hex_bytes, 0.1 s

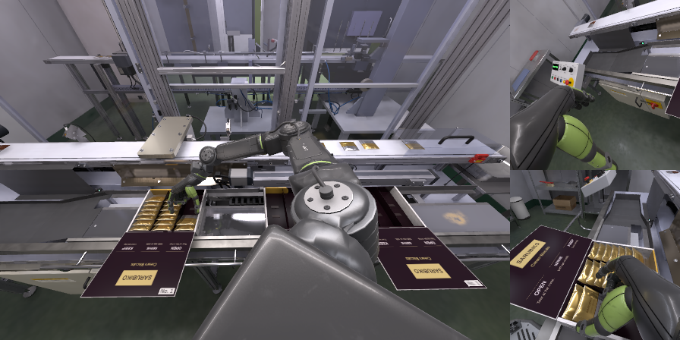R -255 541 331, 1 80 -60, -100 4 3, 53, tips 15 1 124, 15 93 125, 6 43 74, -10 41 65, -22 39 59. L -496 265 -52, 0 100 0, 83 0 -56, 96, tips 15 12 123, 21 -106 124, 4 -106 125, -13 -107 122, -28 -104 102. Base. Head -56 45. Camera 625, 0 71 71, 100 0 0

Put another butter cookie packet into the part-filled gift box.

7F38037857FF76285D7258008008008008008008008008008007F37FA8008008007FA8047FF800800800000800800800800800800800800800800800800800800800800800800800800
